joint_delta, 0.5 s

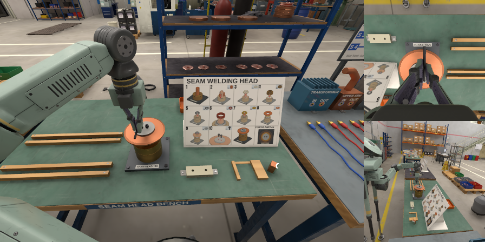R joints -75 108 67 108 65 104 -39, 631 118 200, 1 -1 -100, 2 100 -1, 5. Torso joints 619. Base. Head -4 40. Camera 241 -5 538, 76 -5 -64, -6 -100 0

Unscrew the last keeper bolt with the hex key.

R501499504500501500500514 E499500
